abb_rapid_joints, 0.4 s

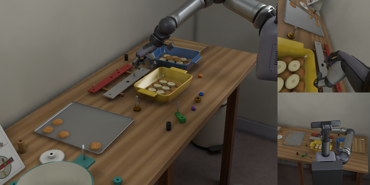R joints 113 27 62 94 -99 -44 50, 566 14 92, 0 0 -100, 91 42 0, 22, tips 13 15 90, 14 63 92, 6 36 62, -8 34 55. Torso joints 747. Base. Camera 131 1431 822, 27 -83 -49, -95 -30 -3
MoveAbsJ [112.9,27.2,61.7,94.4,-99.0,-44.3,50.0], vmax, fine, tool0;
g_MoveTo 22.4;
Set_thumb [13.3,14.9,90.3];
Set_index [13.9,63.5,91.8];
Set_middle [5.6,36.2,62.4];
Set_ring [-8.2,33.7,55.0];
Set_torso [747.2];
Set_base [0.0,0.0,0.0];

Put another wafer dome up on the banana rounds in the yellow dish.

MoveAbsJ [105.9,17.6,65.6,71.6,-89.7,-44.3,34.8], vmax, fine, tool0;
g_MoveTo 22.5;
Set_thumb [13.2,14.9,90.7];
Set_index [13.9,63.0,91.8];
Set_middle [5.7,36.2,62.2];
Set_ring [-8.2,33.7,54.6];
Set_base [0.0,-0.1,0.0];
